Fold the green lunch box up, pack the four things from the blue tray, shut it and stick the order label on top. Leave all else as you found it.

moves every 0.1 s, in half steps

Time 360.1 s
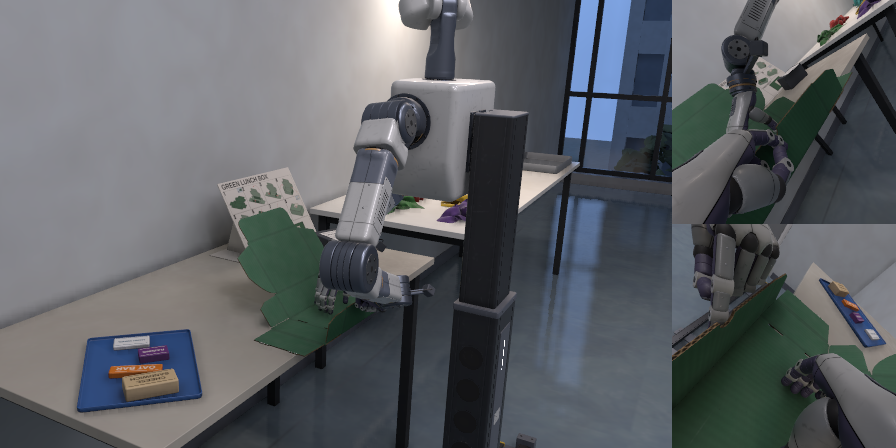C515 R506675691499600500448499415075t515501624i521592625m503591625r487593622l473593608e565589768 L528670660489593534529536411000t533422595i530396623m505459564r490462559l478463554e508599554

Rt497502500i500499500 L443492533467498488500i498489496
L446506531469498489500i498489496
Rm501505501 L458512524476498492500i497491496
L477510512487498494500
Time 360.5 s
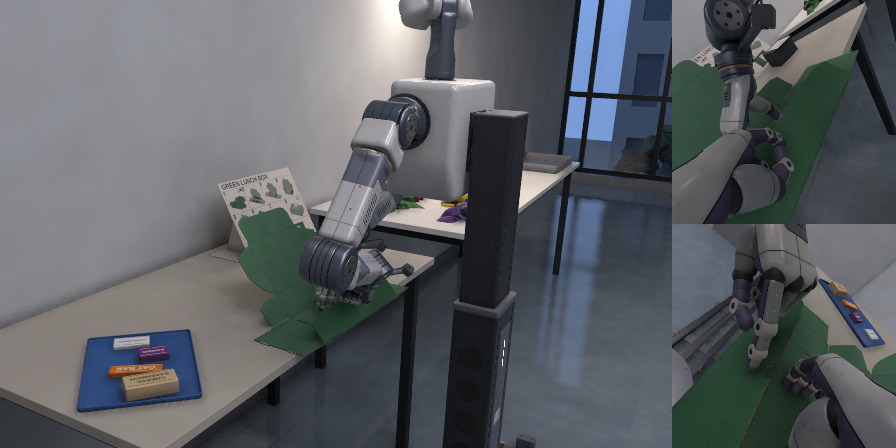C515 R506674691499600500448499415075t515501624i521592625m503591625r487593622l473593608e565589768 L520669664495599516531517406000t533422595i530389620m505459564r490462559l478463554e498600561

Rt497503500 L499500498496496493500i497494498
Rm501505501 L525490484505490485500i496495498
L547486473512486478500i497496499
Rm501505501 L563494465518484472500
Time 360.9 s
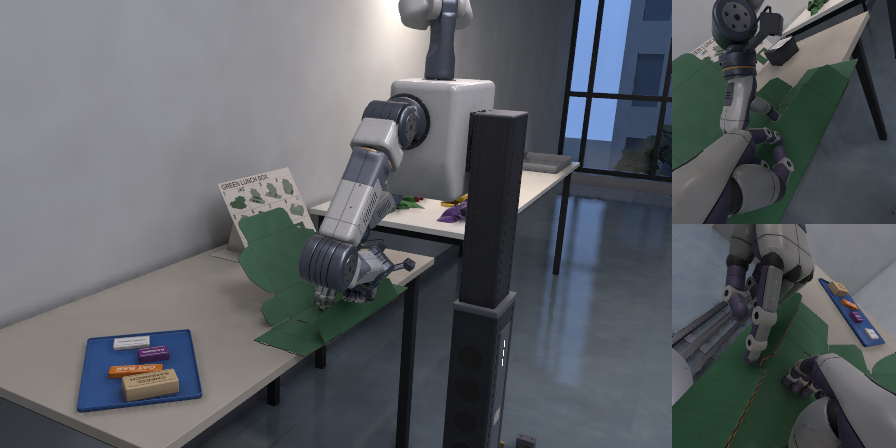C515 R506675691499600500448499415075t515502624i521592625m504591625r487593622l473593608e565589768 L523667663502599517535515407000t533422595i528384619m505459564r490462559l478463554e500599558

L563506458520484468500
L552516447522484467500
L533516439520484468500i500502501
L519514436518486472500i501506502
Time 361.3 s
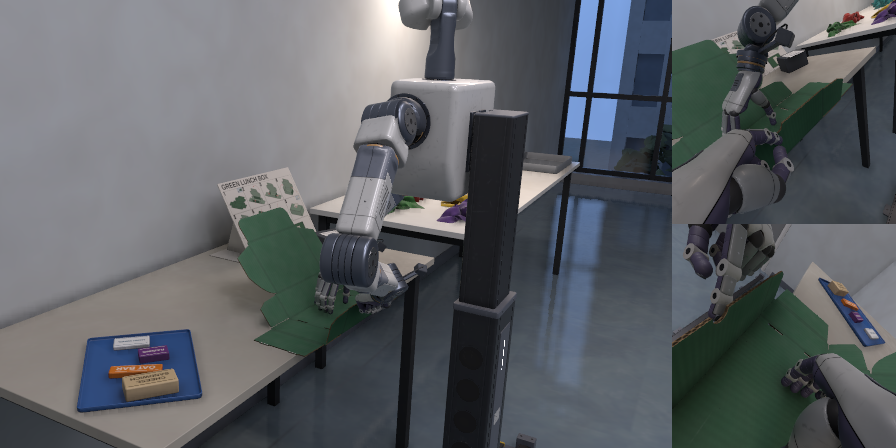C515 R506675691499600500448499415075t515502624i521592625m504592625r487593622l473593608e565589768 L535668655519593532548520414000t533422595i527383619m505459564r490462559l478463554e510593547

Rm501505502 L509510435517488475500i502506502
L505510436516490476500
L502510440515490474500
L501508445516488473500
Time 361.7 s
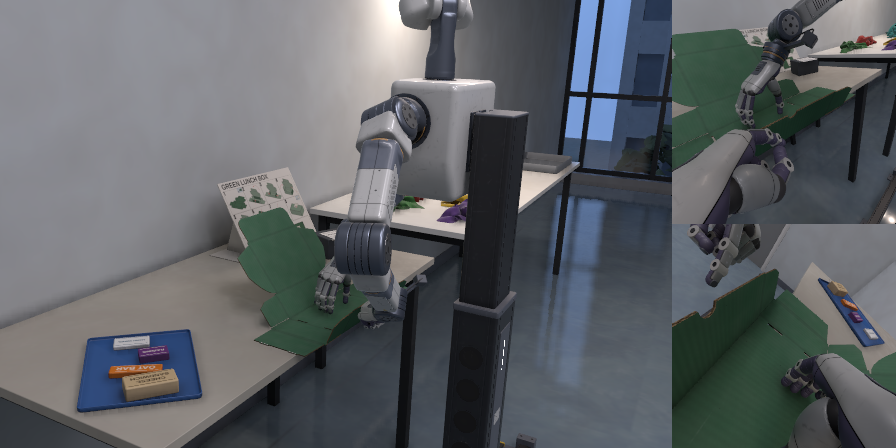C515 R506674691499600500448499415075t515502624i521592625m504592625r487593622l473593608e565589768 L538670641533583545559520421000t533422595i529390621m505459564r490462559l478463554e513585539

Rm501506501 L495502454520488471500
Rt496502501 L489500460521486470500
L485498465522486467500
L486498466522486467500
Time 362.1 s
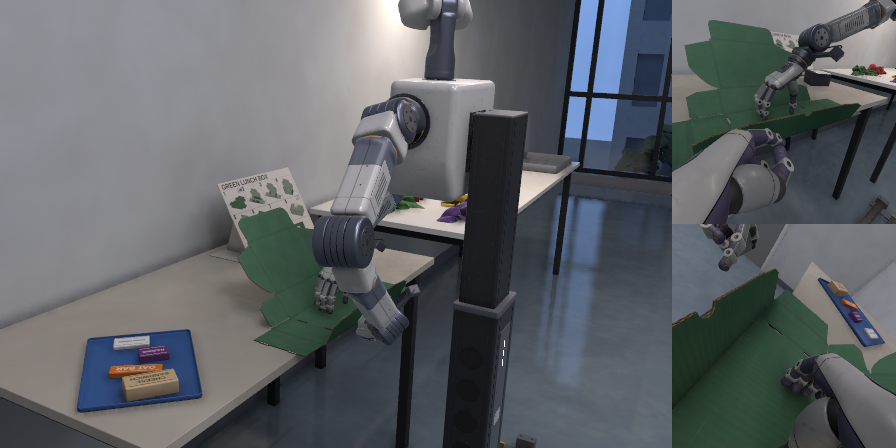C515 R506674691499600500447499415074t515502625i521592625m504592625r487593622l473593608e565589768 L537669632543568559569518430000t533422595i529390621m505459564r490462559l478463554e504582540

Rt497500500m501504501 L484496467522486467500
R505522504t499504500i500497500m500499500 L484496467522484467500
Rt500509500i500494500m500497500 L483496468522484467500
Rt500515500i500492501m500496500 L484496470522484467500
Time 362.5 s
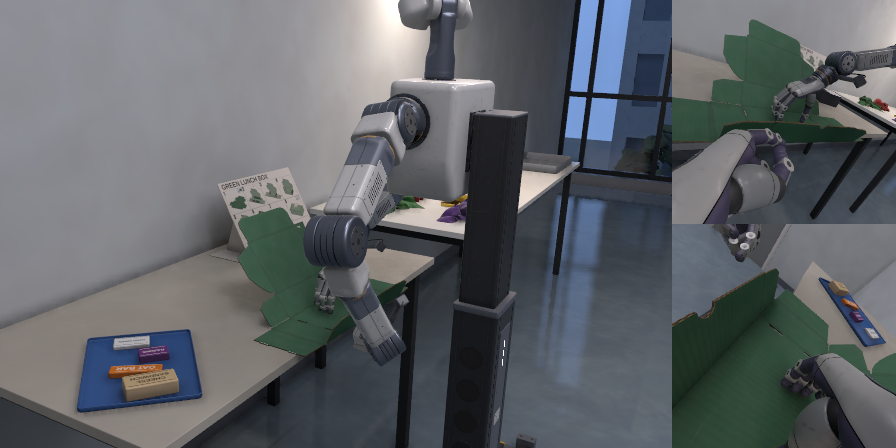C515 R506675691499600500448500415073t515501625i520589625m504591625r487593622l473593608e565590768 L534668626549548573579512440000t533422595i529390621m505459564r490462559l478463554e502583542

Rt500513500i500495500m500497500 L484494470522486467500
Rt500510500i500497500m500498500 L485494472522486467500
Rt500507500i500498500m500499500 L484494475519488474500
Rt500505500i501499500 L490496480513490480500
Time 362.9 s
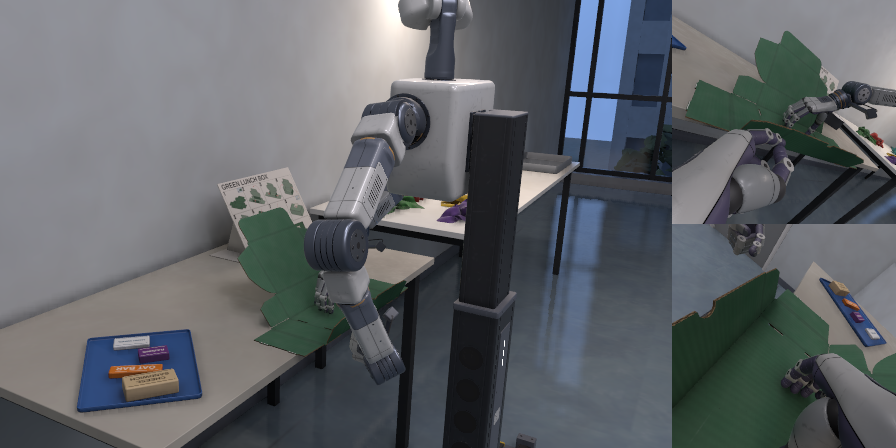C515 R506675691499600500448500415073t515502624i520589625m504590625r487593622l473593608e565589768 L531665621549526583586503449000t533422595i529390621m505459564r490462559l478463554e502585543

Rt500504501i501500501m500500501 L494498490507494489500
hold
Rt500503500i500501500
Rt499502500m500501500
hold
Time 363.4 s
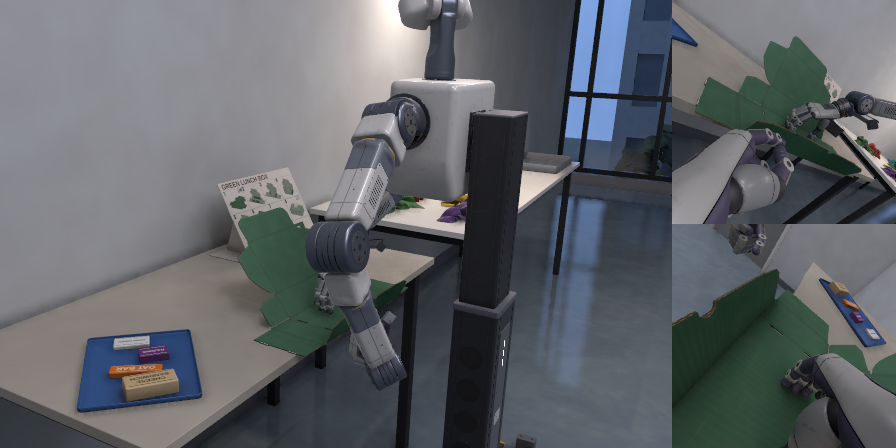C515 R506675691499600500448499415073t516502624i520589626m504590625r487593622l473593608e565589768 L531665619548521585587500451000t533422595i529390621m505459564r490462559l478463554e503586544

Ri501502500
hold
Rt500501500 L497500502
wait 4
Lt499505506i499501501m500501503
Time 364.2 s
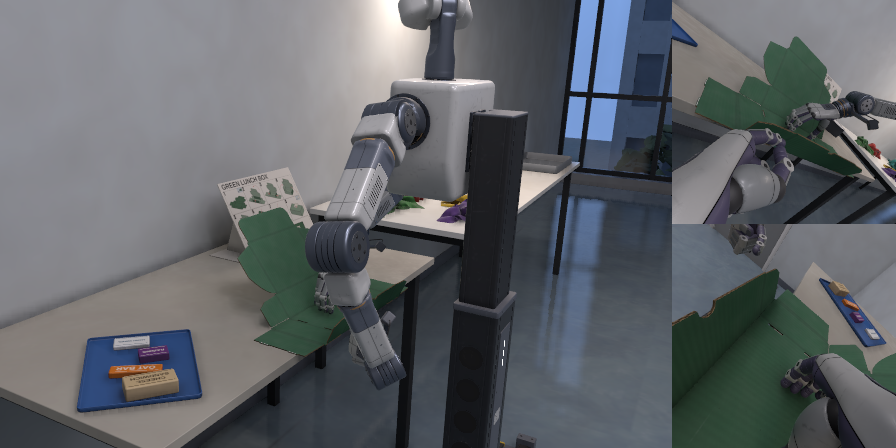C515 R506675691499600500448499415073t516502624i521589625m504590625r487593622l473593608e565589768 L531665619548521585587500451000t533422595i529390621m505459564r490462559l478463554e503586544

Lt497524521i497502502m500502519r500503512l500500502
Lt491560531i494505503m499478550r499494542l501503525
Lt488572522i494505502m499446555r497458560l498482549
Lt486560507i496503501m499436536r497432546l492444547
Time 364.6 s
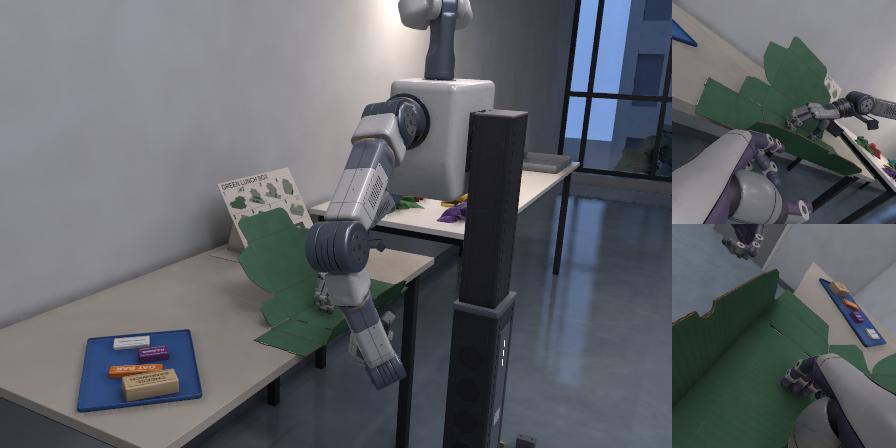C515 R506675691499600500448499415073t516502624i521589625m504590625r487593622l473593608e565589768 L531665619548521585587500451044t525476627i523394624m505439615r489455604l478465583e503586544

Lt490536496r499441518l493433521
Lt494517496m500480500r500470500l498458499
Lr500489498l500484494
Ll500493496
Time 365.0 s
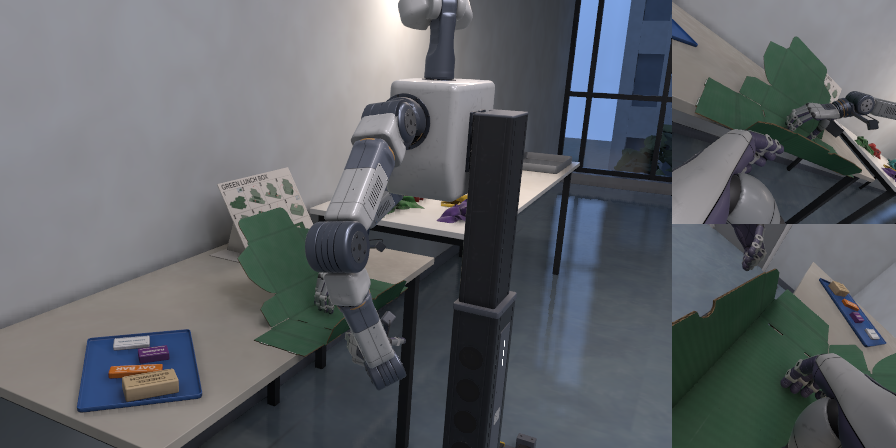C515 R506675691499600500448499415073t516502624i521589625m504590625r487593622l473593608e565589768 L531665619548521585587500451096t515512623i521395624m504394626r487394622l473402606e503586544

Ll499494497
Ll499495497
hold
hold
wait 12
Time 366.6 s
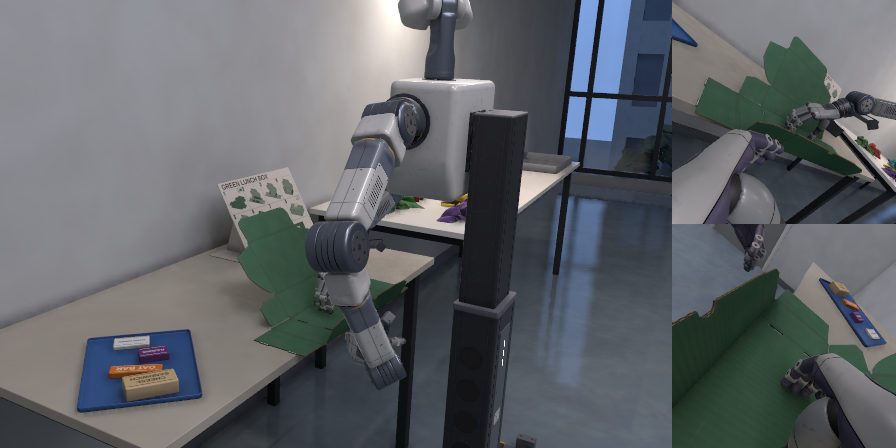C515 R506675691499600500448499415073t516502624i521589625m504590625r487593622l473593608e565589768 L531665619548521585587500451096t515512623i521395624m504393625r487393622l472399604e503586544

L490502506t500488502i500510502m500507500r500507500l500507503
L480502513500502500500t500483502i500517502m500512500r500512500l500511505
L468500520500504500500t500485501m500511500r500512500l500512504
L460500523500504500500t500490500i500510500m500512500r500512500l500512501
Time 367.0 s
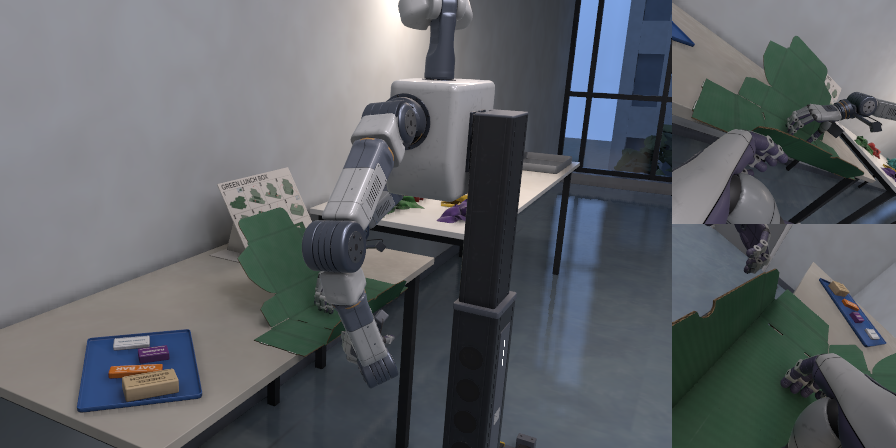C515 R506675691499600500448499415073t516502624i521589625m504590625r487593622l473593608e565589768 L527665622549521585586500450072t515495625i521411626m504405625r487406622l473413610e501586544

L456500528500504500500t500490500i500509500m500512500r500512500l500504500
L457500529500504500500t500495500i500510500m500512500r500512500l500503500e474498511
L454500536t500497500i500503500m500510500r500505500l500502500
L451500542t500498500i500504500m500505500r500505500
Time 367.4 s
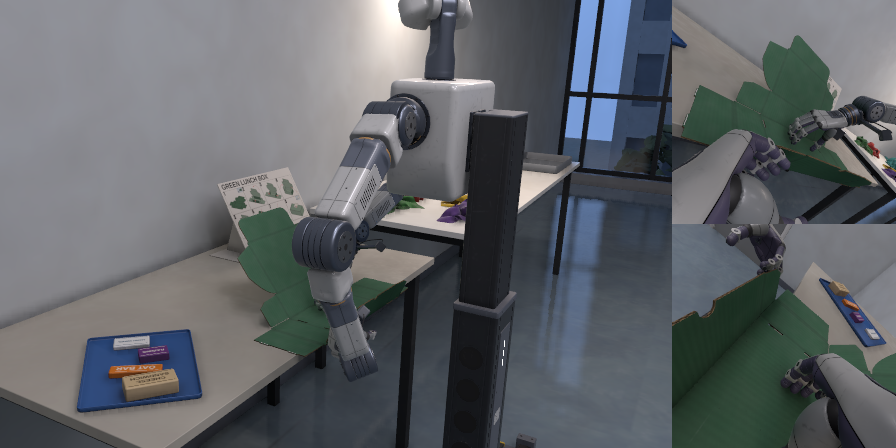C515 R506675691499600500448499415073t516502624i521589625m504590625r487593622l473593608e565589768 L518665628551521584585500448054t515489625i521420626m504420626r487418622l473419609e496586546

L451500547t500497500m500503500
L451500550t500497500r500503500
L456502554t500501500
L467500556t500496499i500502499m500501499
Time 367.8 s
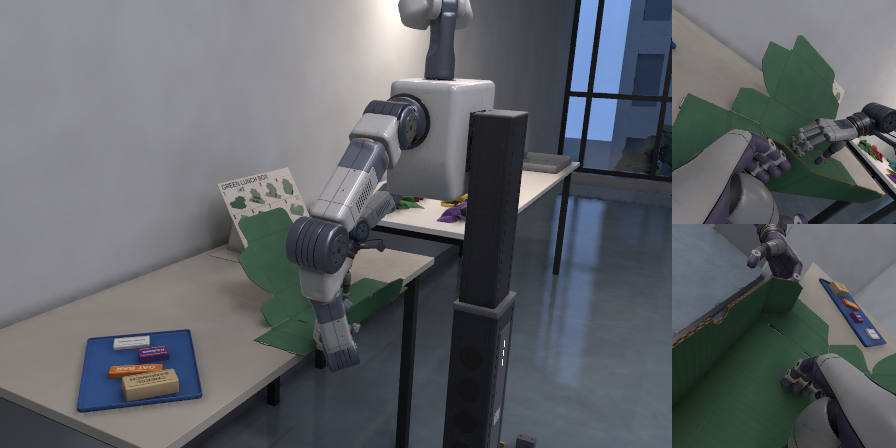C515 R506675691499600500448499415073t516502624i521589625m504590625r487593622l473593608e565589768 L509665638551520584585500448049t515487625i521424626m504423625r488421622l473419609e493587549

L490500560t500498500i500499500m500499500
L514500564t500498500i500497500
L529500569i500496500
L532500567i500496500
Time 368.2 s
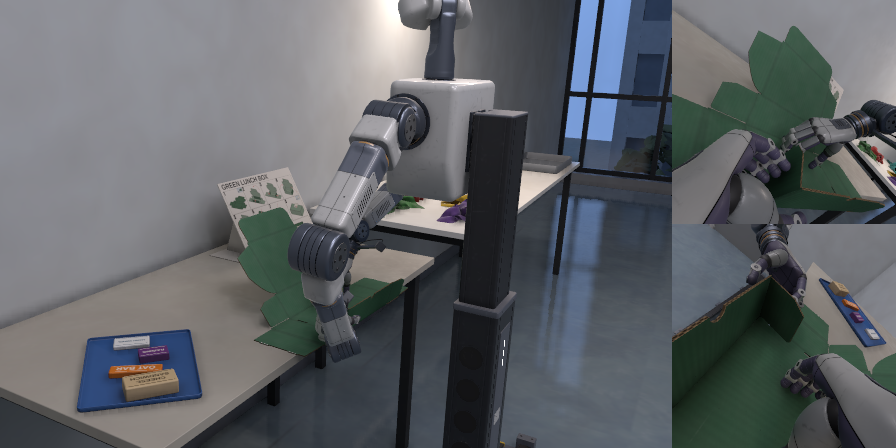C515 R506675691499600500448499415073t516502624i521589625m504590625r487593622l473593608e565589768 L512665651551520584585500448047t515484625i521422625m504422625r488422622l473419609e494591553

L528502553
L520502539i500501500
L511502521i500501500m500501500
hold
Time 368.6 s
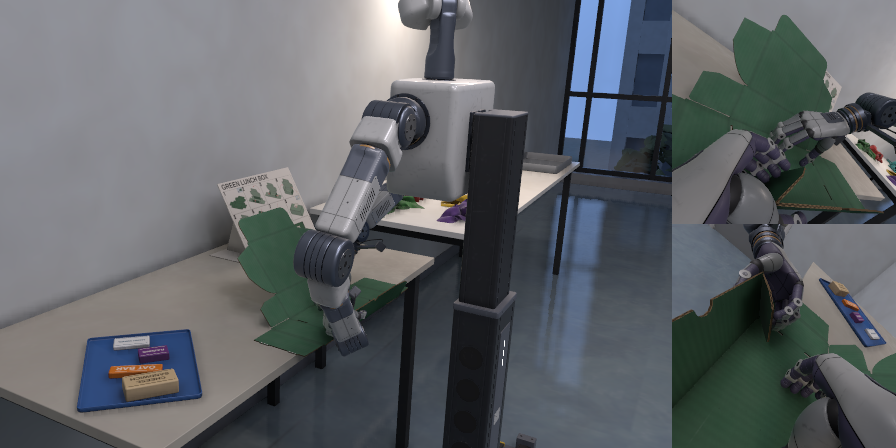C515 R506675691499600500448499415073t516502624i521589625m504590625r487593622l473593608e565589768 L515665657551521584585500448048t515484625i521422625m504422625r488421622l473419609e496596556

hold
hold
L498500501t500488500i500512500m500512500l500511500
hold
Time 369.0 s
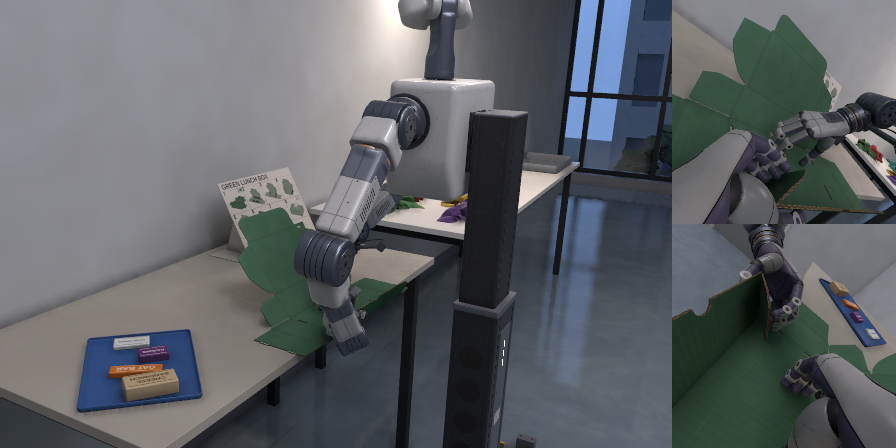C515 R506675691499600500448499415073t516502624i521589625m504590625r487593622l473593608e565589768 L515665657551521584585500448036t515480625i521428626m504428626r488422622l473426610e497596556

Lt500495500i500512500m500499500l500510500
L497500502t500494498i500503499m500502499r500501500l500505500
Lt501480494i499507497m500506497r500503500
Lt503467488i499513495m500512497r500505499
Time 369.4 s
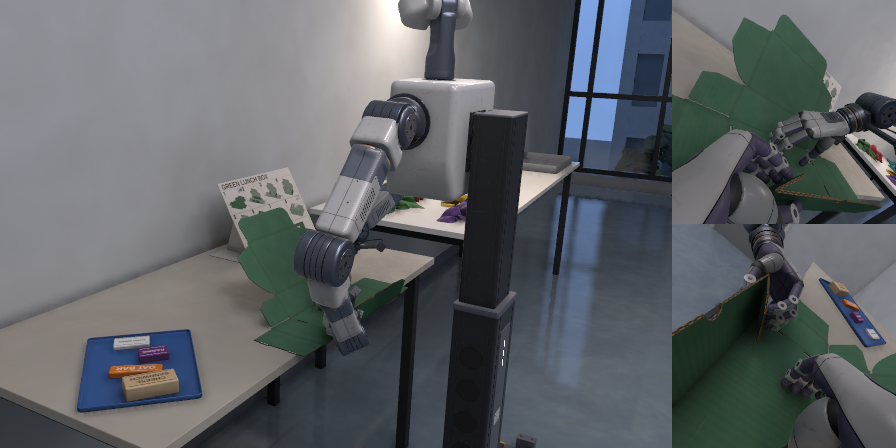C515 R506675691499600500448499415073t516502624i521589625m504590625r487593622l473593608e565589768 L515665657551521584585500448023t515472623i521436624m504432625r488423622l472432610e496596556

Lt504467486i499515495m500510497r500505499l500503499
L497502502t502477490i500515495m500509498r500505499
Li500518493m500508498r500504500l500502500
Lt501482493i500517494m500508498
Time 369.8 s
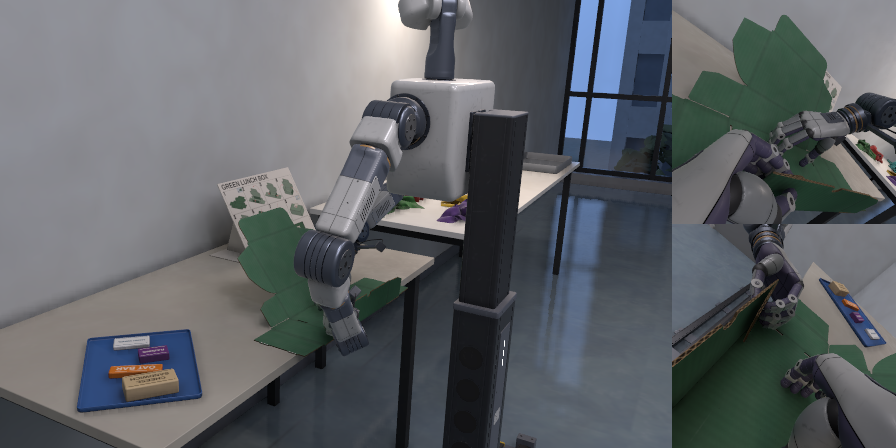C515 R506675691499600500448499415073t516502624i521589625m504590625r487593622l473593608e565589768 L515665658551521584585500448004t516460621i522442623m504439624r488430621l472435609e497596556

L499500503t501483493i499515495r500502500
Lt500487495i498512496m500505498r500502500l500501500
L499500506t501484494m500506498r500502500
Lt501482493i499514495m501507498r500502500l500502500
Lt501480492m501508498r500502500
L501502506t501482493r500502500
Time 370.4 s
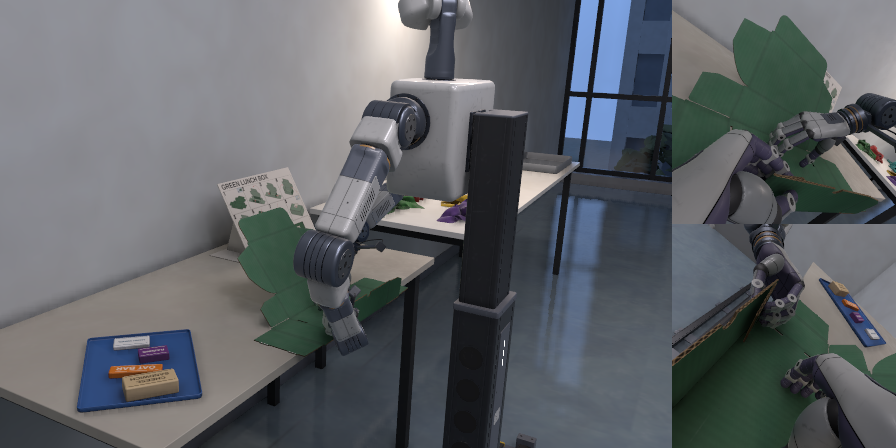C515 R506675691499600500448499415073t516501624i521589625m504590625r487593622l473593608e565589768 L515665658551521584585500448004t516461622i521443624m505441625r488434621l473438609e496596556

L501502506t500484494i500513495m500507497l500501500
Lt500487495i500508497m500506497
Lt499490497i500506498m500505498
Lt499492497i499507497m500504498l500501500
Lt499493498
Lt499493498i499506498
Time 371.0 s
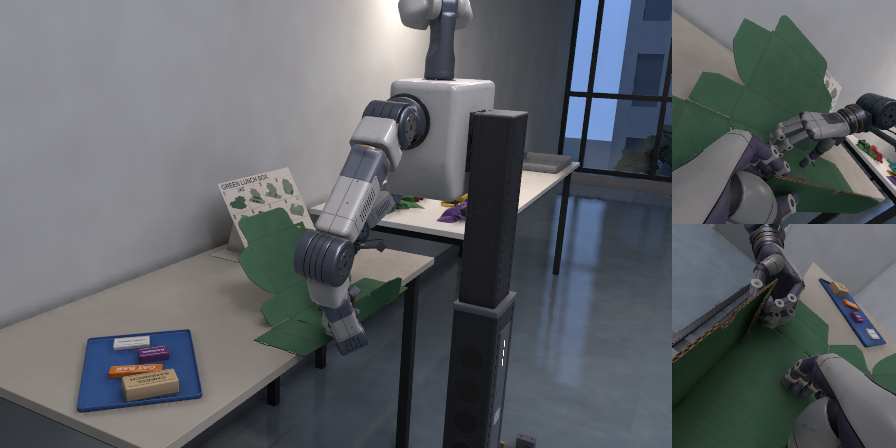C515 R506675691499600500448499415073t516501624i521589625m504590625r487593622l473593608e565589768 L515665658551521584585500448006t515463623i521443624m504441624r488434621l473439609e496596556

hold
Lt500491497l500501500
Lt500493498i500505499m500503499
L500502504t500497500i500501500m500501500l500499500
L499502503t500501500i500499500m500499500r500499500l500498500
L498502501t500503500i500496500m500497500r500496500l500496500
L496502498t500505500i500494500m500495500r500494500l500495500
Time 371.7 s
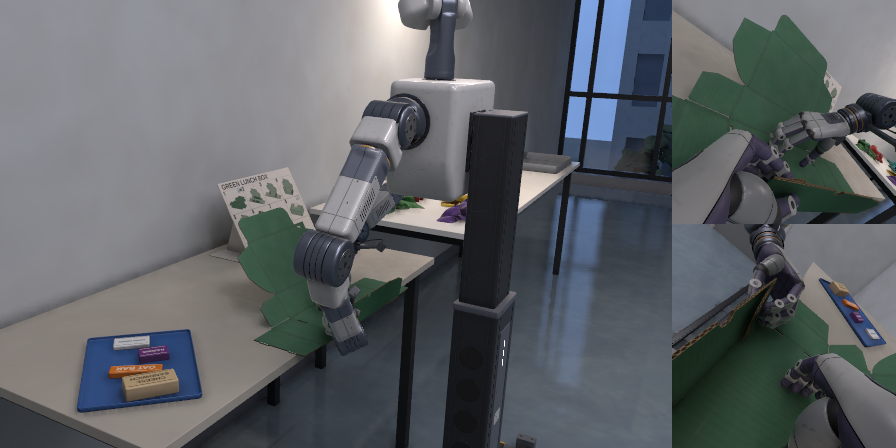C515 R506675691499600500448499415073t516502624i521589625m504590625r487593622l473593608e565589768 L515665658551521584585500448010t515466623i520442624m504440624r488433621l473438609e496596556

L489500490t500519501i500482501m500485501r500487501l499484500e486492500
L484500482t500534499i500473501m500468500r500478502l499473500e483488496
L476500473t501539498i500469501m500459498r500475501l499471496
L471502464t500522499i500479500m500476499r500482499l501482495
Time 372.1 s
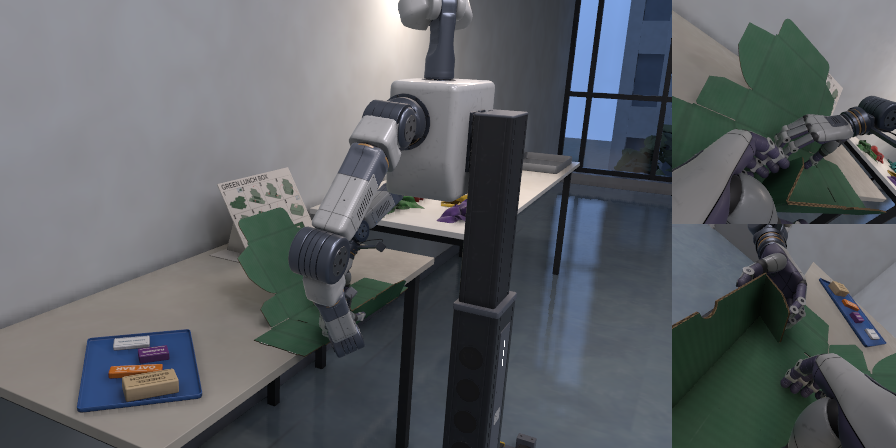C515 R506675691499600500448499415073t516502624i521589625m504590625r487593622l473593608e565589768 L512665654551521584585500448073t515499624i521413626m504407625r488409623l471409609e494594555

L458502455t500507500i500489499m500494500l501492497
L445502450
L422500447t500498501i500498500
L404498449
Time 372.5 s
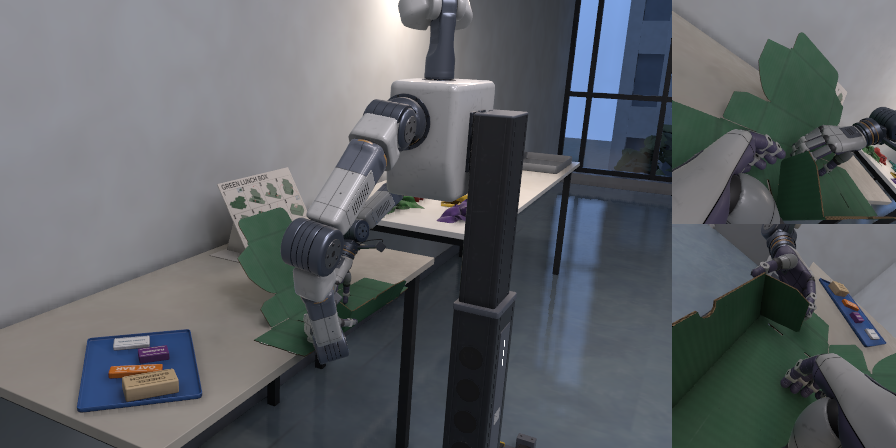C515 R506675691499600500448499415073t516502624i521589625m504590625r487593622l473593608e565589768 L502665645551521584585500448089t515506624i521402625m504401625r488401621l472401605e490588553

L390496460
L386496479499502503500
L384500507497500507500
L387504531494500513500
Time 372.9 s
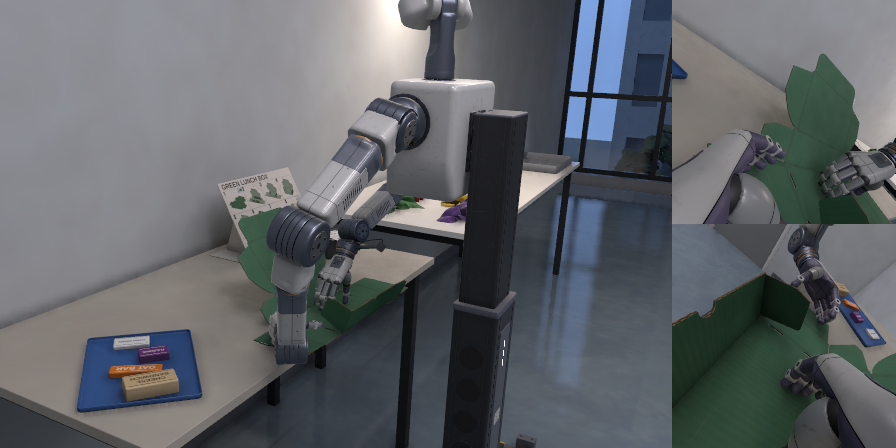C515 R506675691499600500448499415073t516502624i521589625m504590625r487593622l473593608e565589768 L480664639551522583585502447089t515505625i521402625m504401625r488401621l472401605e483584554

L389506546493498516500
L391506552493498519500
L392506553493498519500e465512550
L393508555493498519500e463514558
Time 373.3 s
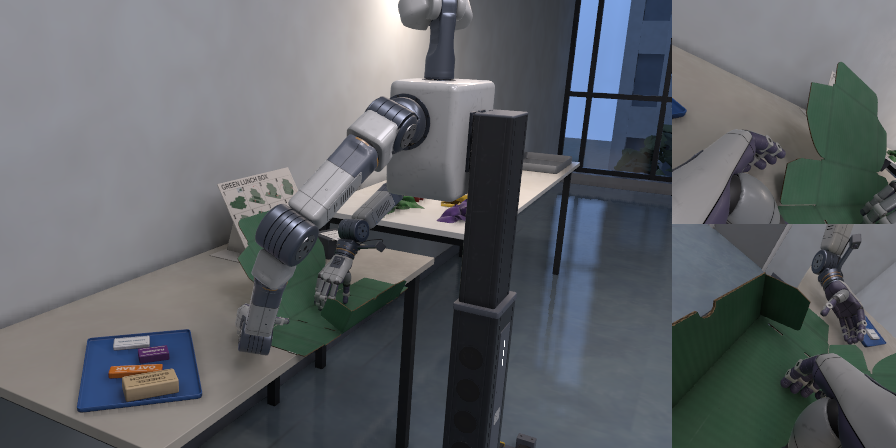C515 R506675691499600500448499415073t516502624i521589625m504590625r487593622l473593608e565589768 L458666649547532582585510448088t515505625i521402625m504401625r488401621l472401605e477586562

L398510564494498518500
L412514571496498517500
L445514582499498513500
L482512580498498508500
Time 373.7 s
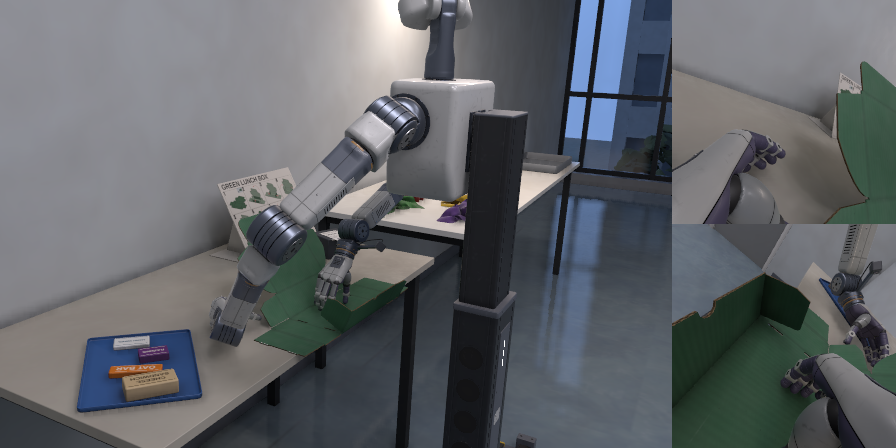C515 R506675691499600500448499415073t516502624i521589625m504590625r487593622l473593608e565589768 L441668663543538582584518448088t515505625i521402625m504401625r488401621l472401605e472591576

L523508556
L552502527
L567502491
L570500473
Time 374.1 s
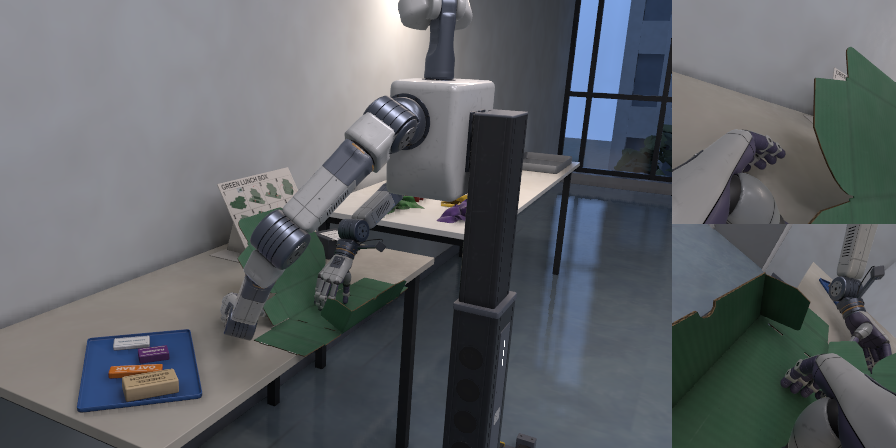C515 R506675691499600500448499415073t516502624i521589625m504590625r487593622l473593608e565589768 L447669670542540582584519448088t515505625i521402625m504401625r488401621l472401605e474593575

L567496472
L562492482502502499500
L550490501502508492500t501502499
L535490518501514483500
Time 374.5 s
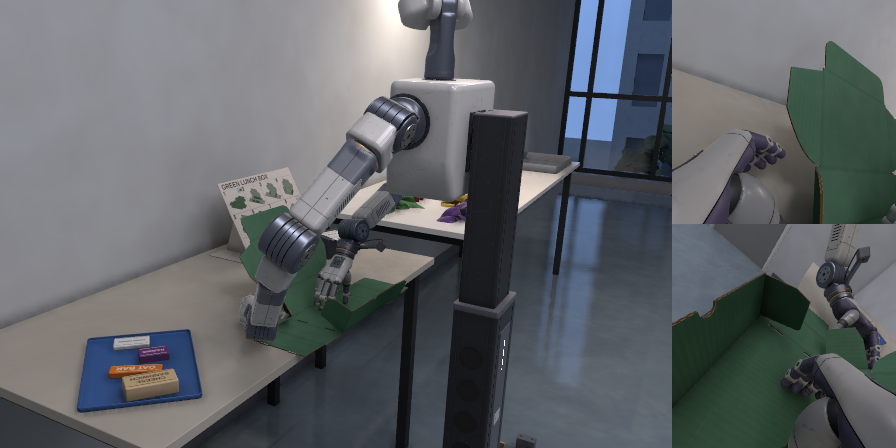C515 R506675691499600500448499415073t516502624i521589625m504590625r487593622l473593608e565589768 L460668665542539582583519448087t514503625i521402625m504401625r488401621l472401605e478592568

L517490534501520476500t501503499
L506490543502522473500t502502500
L493490554503518475500t502501500
L488494560502512480500
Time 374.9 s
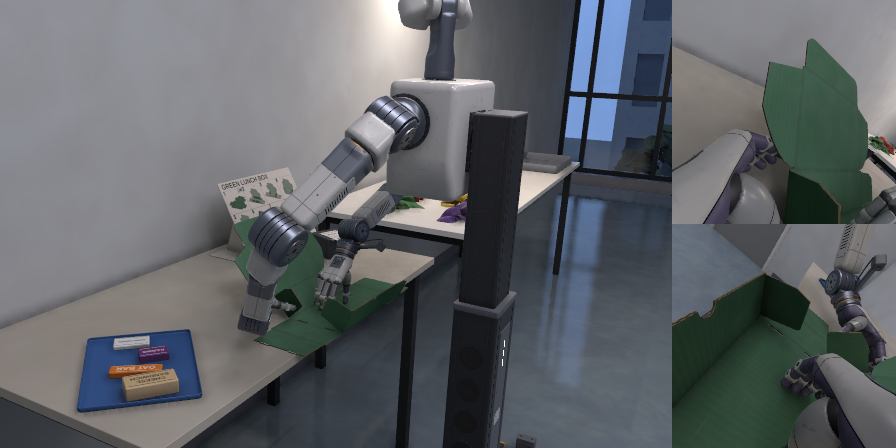C515 R506675691499600500448499415073t516502624i521589625m504590625r487593622l473593608e565589768 L464665673560529575577505437090t514507624i521402625m504401625r488401621l472401605e472591576

L490498563503500486500t502499501
L495500560503490489500t502498501
L502502548505484492500
L504502533504484495500t502496501i501500500
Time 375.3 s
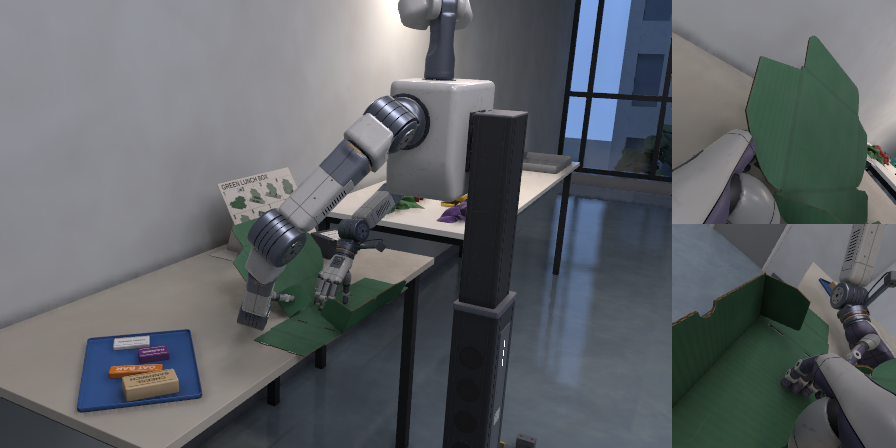C515 R506675691499600500448499415073t516502624i521589625m504590625r487593622l473593608e565589768 L463664683560522577579500438092t515508624i521402625m504401625r488401621l472401605e472595583

L506502520t501496501
L505500511500496500500t501496501
Lt500496501
hold
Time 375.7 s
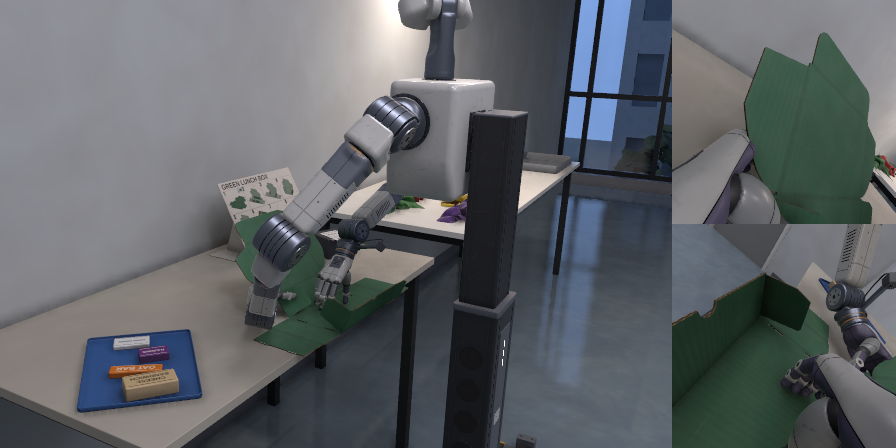C515 R506675691499600500448499415073t516501624i520589625m504590625r487593622l473593608e565589768 L464664687556520580582500443089t516505625i521402625m504401625r488401621l472401605e474597584

hold
Lt499497500
L501502502t499501500i500505500m500506501r500506500l500501501
L504502500
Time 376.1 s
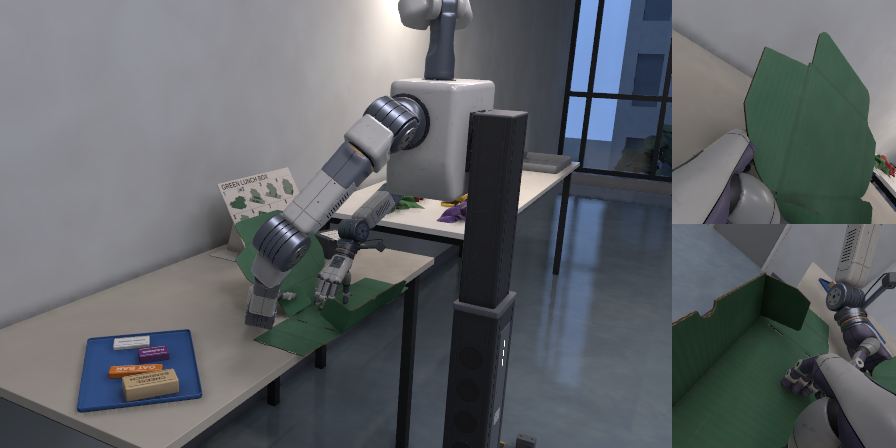C515 R506675691499600500448499415073t516501624i520589625m504590625r487593622l473593608e565589768 L464664686556520580582500443088t516504625i521402625m504401625r488401621l472401605e474597583

L509502499i500504500m500505500r500506500l500503501
L515502498500498500500t499501500i500504500m500504500r500506500l500505502e503500493
L520502497i500505500m500505500r500506500l500505502
L521502496500498500500t500501500m500505500r500506500l500506501
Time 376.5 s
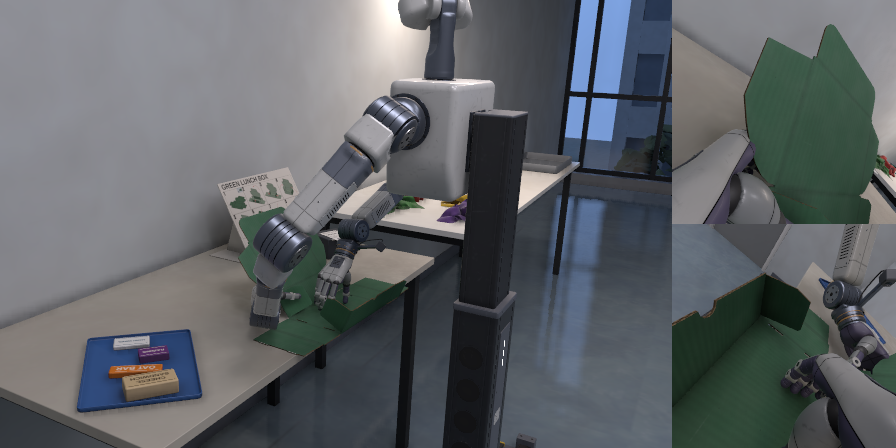C515 R506675691499600500448499415073t516501624i520589625m504590625r487593622l473593608e565589768 L467664686555520581582500443083t515507625i521410626m504410626r488411621l473409609e474597582

L518502496500498500500t500501500i500505500m500505500r500505500l500505501
L518502496i500505500m500505500r500505500l499503500
L520502497498496501500i500505500m500505500r500505500l499499499
L520502497i500505500m500505500r500505500l499497498
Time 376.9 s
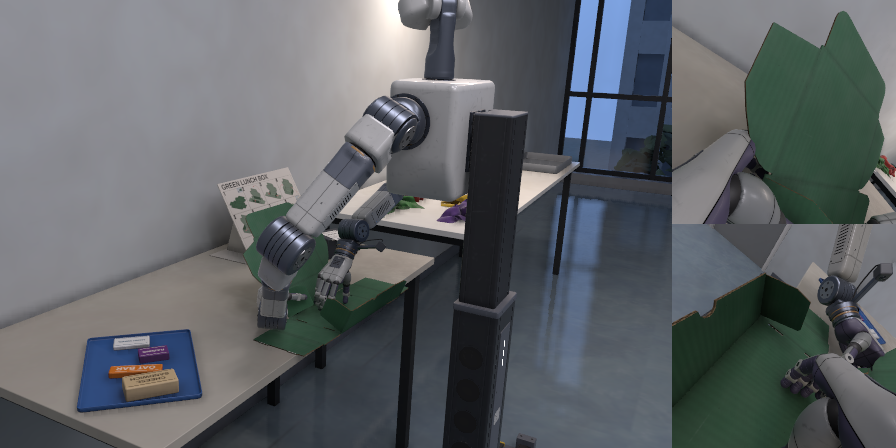C515 R506675691499600500448499415073t516501624i520589625m504590625r487593622l473593608e565589768 L471665685554521582583500445077t515508624i521416625m504416626r488418621l473418611e477597580

L520502497500498500500i500505500m500505500r500505500l499496498
L520502497i500505500m500505500r500505500l499495498
L520502497500498500500i500505500m500506500r500505500l499492498
L520502497i500505500m500506500r500505500
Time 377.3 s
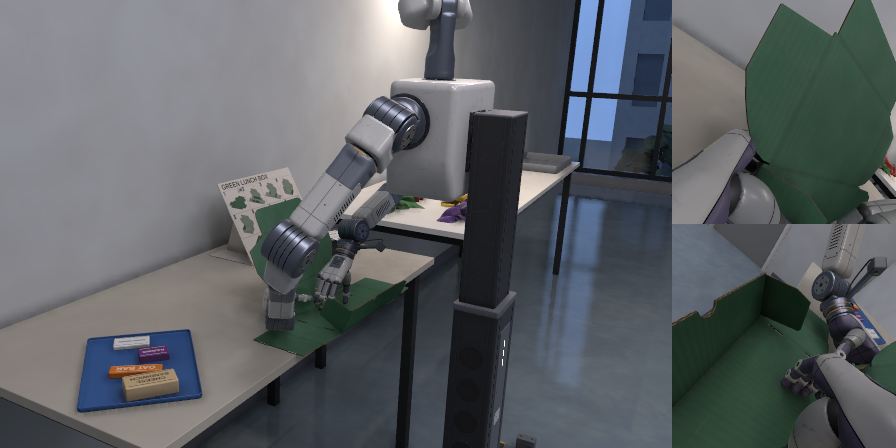C515 R506675691499600500448499415073t516501624i520589625m504590625r487593622l473593608e565589768 L475665684553521582584500446071t515509624i521422626m504423626r488424621l473415610e479598577

L521502496500498500500i500505500m500506500r500504500
L520502497500498500500i500505500m500506500r500505500
L518502498i500506500m500506500r500504500
L513502499500498500500i500501500m500506500r500504500
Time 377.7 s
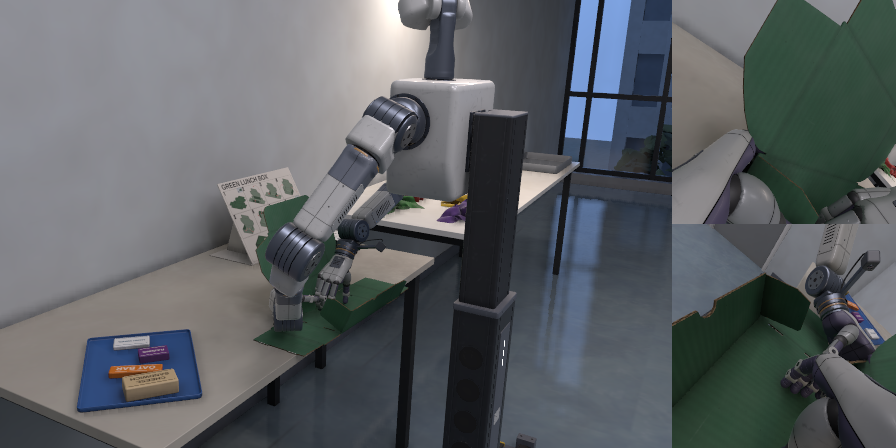C515 R506675691499600500448499415073t516501624i520589625m504590625r487593622l473593608e565589768 L479665683552521583585500447064t515509624i521429626m504431626r488430621l472410609e482599575

L509502499i500499500m500506500r500504500
Lm500506500r500504500
Lt500493502i500505499m500502499r500505500
Lt500476503i499513497m500506497
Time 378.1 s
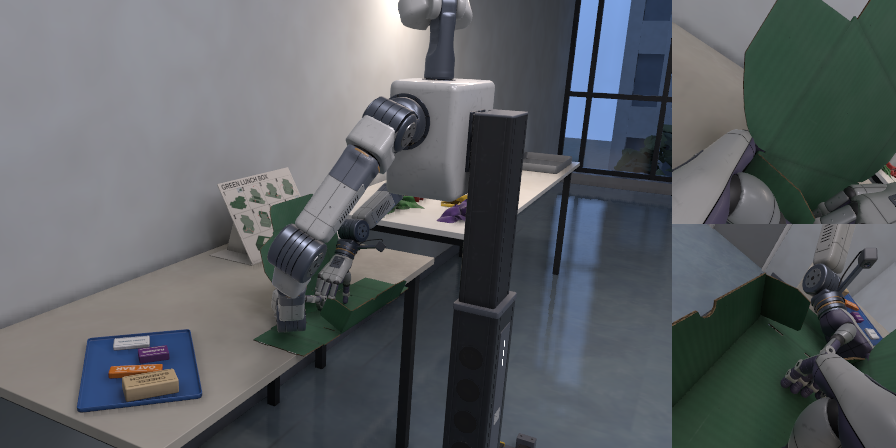C515 R506675691499600500448499415073t516501624i520589625m504590625r487593622l473593608e565589768 L480665683552521583585500447062t515508624i521428626m504434626r488434621l472410609e482600575

Lt501461502i499519495m500510495l500501500
Lt501463499i499519494m500512495
Lt501476496i500515495m500511496r500502500l500502501
Lt502472487i499520496m501521496r500510500l500503501
